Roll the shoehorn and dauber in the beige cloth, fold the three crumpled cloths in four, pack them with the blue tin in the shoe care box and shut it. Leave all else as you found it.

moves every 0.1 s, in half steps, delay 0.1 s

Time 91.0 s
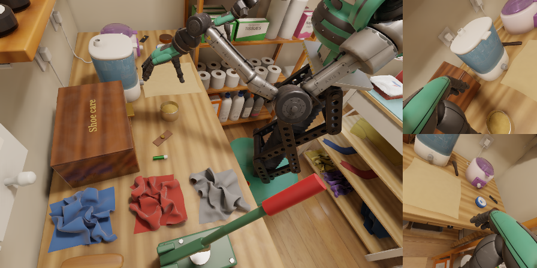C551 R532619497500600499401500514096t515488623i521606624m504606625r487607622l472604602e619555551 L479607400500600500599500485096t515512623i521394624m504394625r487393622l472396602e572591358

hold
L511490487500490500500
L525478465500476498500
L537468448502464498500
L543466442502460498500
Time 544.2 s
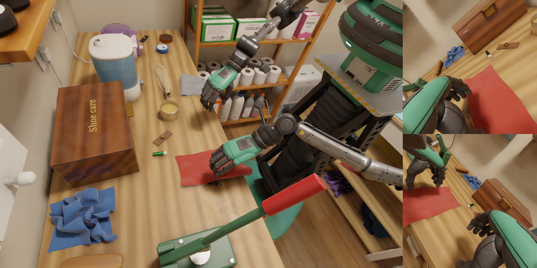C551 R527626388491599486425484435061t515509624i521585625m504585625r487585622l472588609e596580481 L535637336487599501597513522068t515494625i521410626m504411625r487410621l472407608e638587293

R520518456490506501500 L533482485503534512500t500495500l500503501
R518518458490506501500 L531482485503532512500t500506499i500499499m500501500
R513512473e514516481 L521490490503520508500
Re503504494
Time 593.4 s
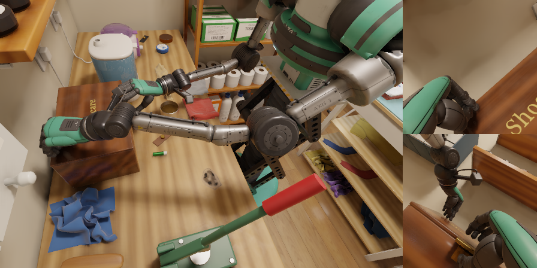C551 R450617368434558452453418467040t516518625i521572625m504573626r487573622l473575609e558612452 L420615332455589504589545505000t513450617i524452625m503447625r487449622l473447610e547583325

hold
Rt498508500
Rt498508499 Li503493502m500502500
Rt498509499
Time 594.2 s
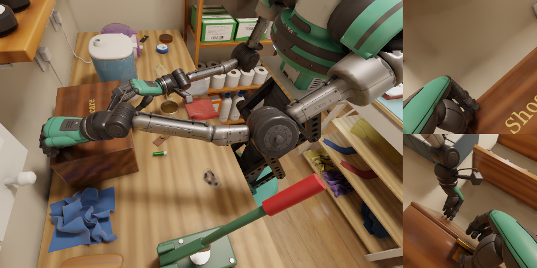C551 R450618368434558452453419466038t514520625i521572625m504573626r487573622l473575609e557612452 L419616332455589504589545505000t510451618i524456624m503445626r487449622l473447610e547583325

Rt500509498 Lt502484491i501505497m502511495
Lt503495497i504497501m503510495
Lt502504502i504493504m503508497
Lt500512505i502489505m501507497
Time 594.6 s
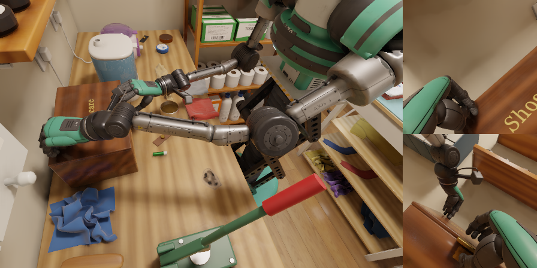C551 R450618368434558453453419466037t514521624i521572625m504573626r487573622l473575609e557612452 L419616332455589504589545505000t510445615i522459621m503442627r487449622l473447610e547583325

hold
Li500496502
R500498498 L500514498t501493499i499504499m501508497
R506496499t501508499 L502516498t504477491i497513494m501511495
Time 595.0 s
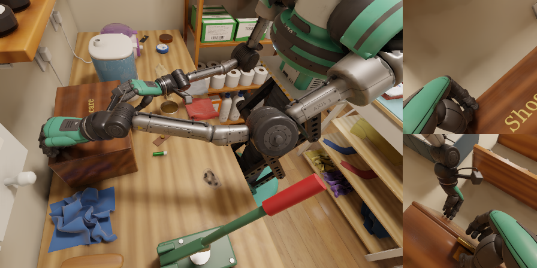C551 R450618368434558453453419466036t514521624i521572625m504573626r487573622l473575609e558612452 L419616332455589504589545505000t509455619i524449626m503444626r487449622l473447610e547583325

R506494501 L504518500t507467481i497519489m502514493
R502490502 Lt507470482i497514491
R500488500t500501500 L504520498t507473483
R498490498t501500500 Lt508474484m499517492
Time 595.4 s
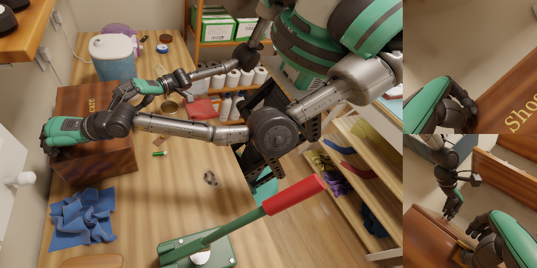C551 R451617368434558452453418467031t515527624i521572625m504573626r487573622l473575609e558612453 L419616333454589504589545505000t510446618i519459621m506442627r487449622l473447610e547583325

R498490498t501500500
R498488498t500501500 Li500509495
R498490496 L501522494t508478488i501507497m499516493
R496490496 Lt506486493i501503498m499513494
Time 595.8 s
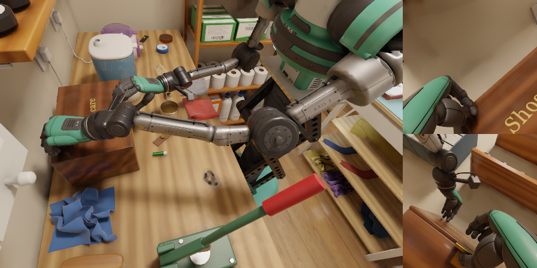C551 R451615368434557452453418467037t515521625i521572625m504573626r487573622l473575609e558612453 L420616333454589504589545505000t510446618i520459620m505442627r487449622l473447610e547584325

R498490498 Lt505493498i502499500m500511495
R498490500 Lt505501502i502495501m502508497
R500490500 Lt503509505i501491503m502506498
R500490500t501507499
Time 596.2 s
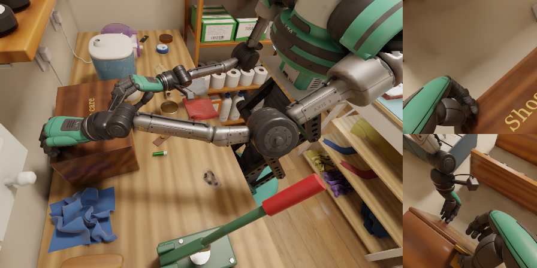C551 R451614368433557452453418467039t515519625i521572625m504573626r487573622l473575609e558612453 L419616332454589504589546505000t511447620i522456621m503441627r487449622l473447610e547584325

R500490500 Lt502508503
R500488500 Lm500507498
Rt501508498
Rt501509498
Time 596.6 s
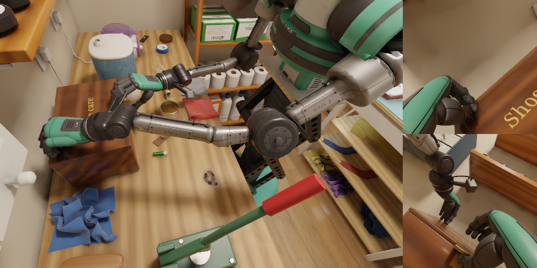C551 R450612368433557452454418467039t515519625i521572625m504573626r487573622l473575609e557612454 L419616332454589504589546505000t511448621i522452622m503440628r487449622l473447610e547584325

Lt502503501i500498501m501509497r500504500l500504500
Rt501510498 Lt503503501i500499501
Lr500501500
Rt500510498 Li500499501r501502499
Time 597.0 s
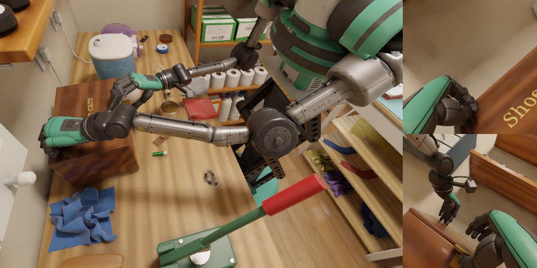C551 R450612368433557452454418467038t515520624i521572625m504573626r487573622l473575609e557612454 L419616332454589504589546505000t511449621i522453623m503441628r487450622l473450610e547584325

Lt504502501r501503499
Rt500510499 Lr501502499
Li499499501
Rt500511499 Lm501508496r500502499
L508526499t504503501i500498501r500501499
L510530499t503505502i501497501m500507497
Rt501510498 L512532501r500501500
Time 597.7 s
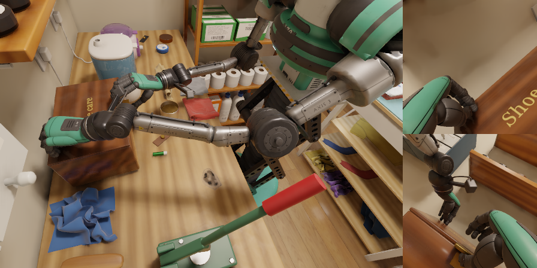C551 R450612368433557452454418467037t515521625i521572625m504573626r487573622l473575609e557612454 L420616332453588504588546505000t511449621i521452624m504442627r487450621l473451610e548584325

L512534501i501498501r500501500
R500492500 L514536501t503502501i500500501m501508497
R500490500 L514538501t504501501
R500488500 Li499501500
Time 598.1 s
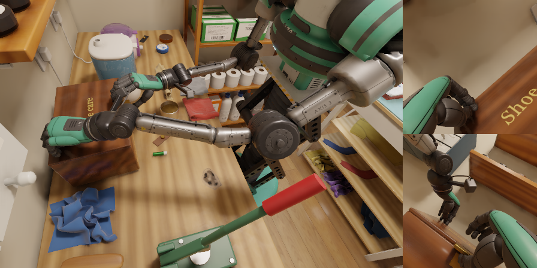C551 R450612368433557452454418467038t515519625i521572625m504573626r487573622l473575609e557612454 L421616333453588504588547505000t511449621i522450625m504441628r487448623l473451610e549585325

R502488500t500513497
R502488500
R502488500
Rt500514497
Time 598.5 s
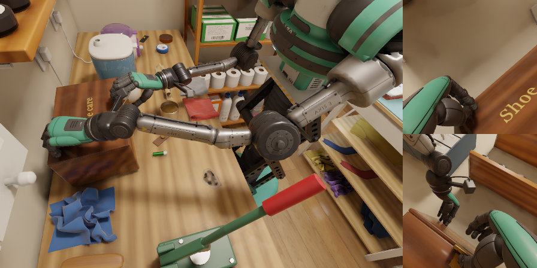C551 R450611368433557452454418467039t515519625i521572625m504573626r487573622l473575609e557612454 L421616333452588504588547505000t511448621i522449625m504440628r487447623l473451610e549586324

R502490502t500515497
hold
Rt500516497
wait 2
Rt500516496 L514540503
Rt500517496 L516544504
L521546506
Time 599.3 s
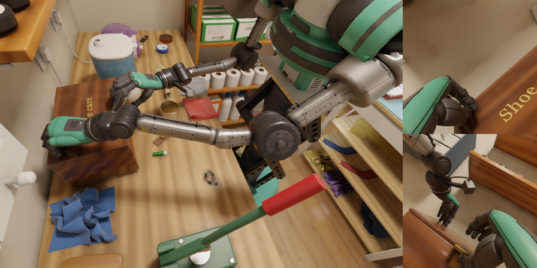C551 R450611368433557452454418467038t515520624i521572625m504573626r487573622l473575609e557612454 L421616333452588504588548505000t511448621i521448626m504439628r487446623l473451610e550586324

L523548506i499504498
Rt500518496 L525552508
R504488502 L525554508t504503502
R504486504t499519496 L527556507
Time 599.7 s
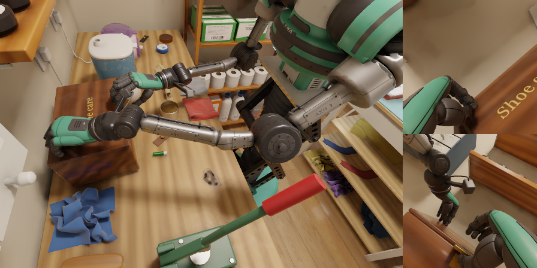C551 R450611368433557452454418467038t516519624i521572625m504573626r487573622l473575609e557612454 L422616333451587503587549505000t511447620i521446626m504437629r486443624l473451610e552588324

L527556507
R498504500500500500500 L496500498500500500500
Rt499520496
Rt500518496
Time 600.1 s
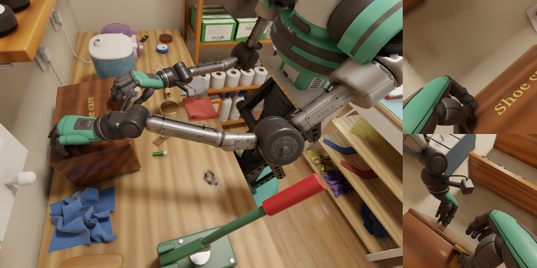C551 R451611368433556451455417468031t514526623i521572625m504573626r487573622l473575609e558612453 L423615334450586503586550504000t511448621i521448625m504442627r487448623l473451610e552589324

Rt501509498
R502502500t501506498
Rt501504499 L502506500e499494492
Rt502503499 Le498486478
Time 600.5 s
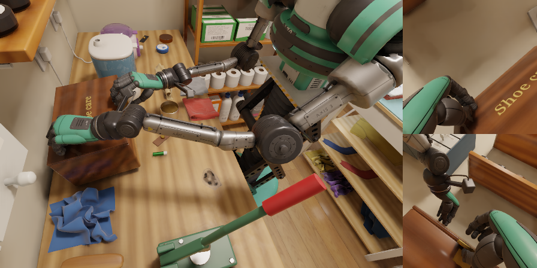C551 R451611368433556452454417467027t514530623i521572625m504573626r487573622l473575609e558612454 L423615334450586503586550504000t511448621i521449625m504443627r487450622l473451610e552588324

Rt502502500 Le497476466
Rt502501500 Le494472462
Rt502500500 Le494470462
Rt502500500 Le493468465
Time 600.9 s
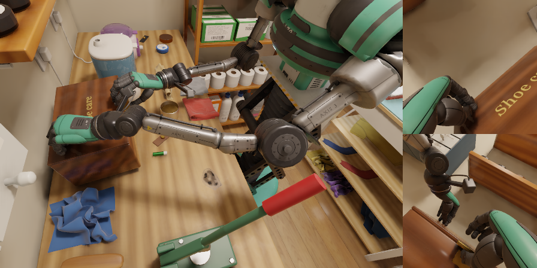C551 R451611368433556452454417467031t514527624i521572625m504573626r487573622l473575609e557612454 L423615334450587503587550504000t511449621i521449625m504443627r487451621l473451610e551583317

Rt502500500 L500504498e491466469
R500502498t501501500 L502494498502500496500e493468473
R500504498502500498500t501501500 L508480499501500492500e498472474
R500506500 L512464501503498490500t505500500r500499500l500496500e500476476
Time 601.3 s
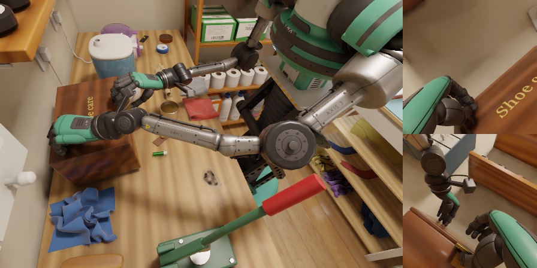C551 R451612368433557452454418467035t515522624i521572625m504573626r487573622l473575609e558612454 L423615334452588503588548505000t511450622i521450625m504443627r487451621l473451610e550577311

R502504500 L514456501503498490500t505499500i500503499m500507497
R502506500 L530466503502498496500t505498500i500504499
R502506500502500500500 L553478509498500504500t505497499
R500508500t499503500 L571490511497498512500t505495498i499505498
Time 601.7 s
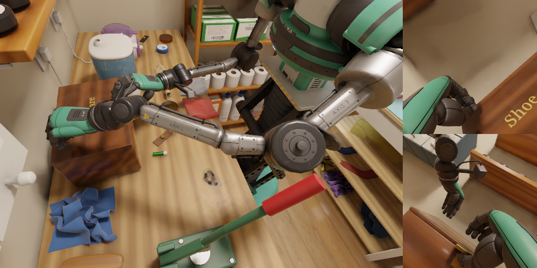C551 R451613368434557452453418467037t516521624i521572625m504573626r487573622l473575609e558612454 L428608334456590504589544507000t511450622i521450625m503444627r487450621l473447610e554577306

R500508500t499504500 L577492511495498515500t505494498m501507497r500501499
R500510500 L578492513495498515500t505493497i499505497m501508496
R498510500t498505500 L576492513495500515500t504502501i500501499m501505497r500499500
R496510500 L576504515496500516500t503504502i500499501m500504498e572530479
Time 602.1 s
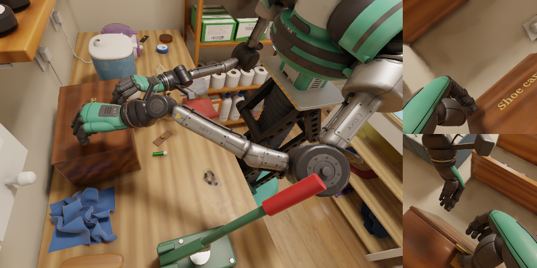C551 R452615368434558453453419466037t516520625i521572625m504573626r487573622l473575609e559612453 L443606336447585501585553506000t511449621i521451624m504444627r487451620l473447610e568584300

R496510500 L574520515496500518500t503504501i501499501e575534487
R496508498500496500500t498505499 L574532517498502520500t503504501
R498506500500488498500t498505499 L574538517498502520500
R496504502500484498500 L574538515496502520500
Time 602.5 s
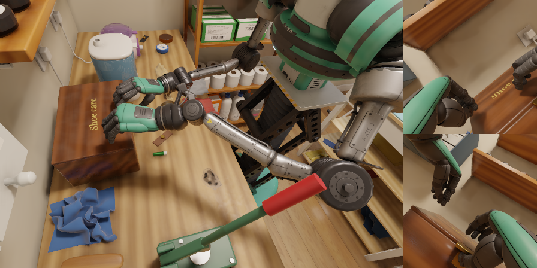C551 R452616368435558451454418465036t515522625i521572625m504573626r487573622l473575609e556612456 L458609339436577499577563505000t511451621i522450625m503444627r488450621l473447610e584591298

R496506502500482500500 L572538517496502518500
R496506502500486500500 L557546525496500518500i500499501
Rt499502500 L533562535498496518500t502503501e551554567
L514576545500494516500
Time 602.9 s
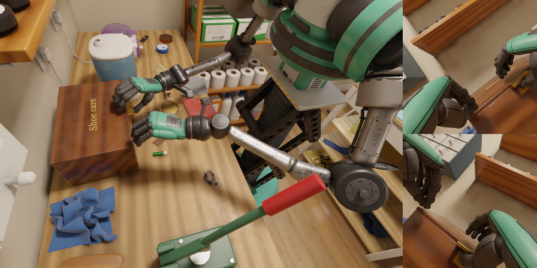C551 R452616368440558445457419461034t515524624i521572625m504573626r487573622l473575609e549609464 L470617343427568498568573503000t511452621i522450626m503445627r487450621l473447610e598601306

Rt499499500 L509580547499494514500
L500572544499496510500e503534570
Rt499498500 L486556538499496506500e478518544
Rt500498500 L471540529498496502500
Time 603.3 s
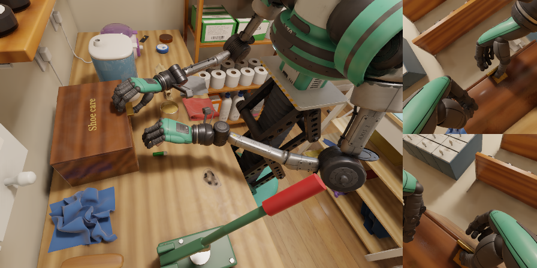C551 R451617368440558445457419461034t514524624i521572625m504573626r487573622l473575609e549609464 L471631352421562495561579505000t511453621i522450626m503445627r487450621l473447610e599608320

Rt501498500 L466538527500494500500i501499501
L474528521
L487512511
hold
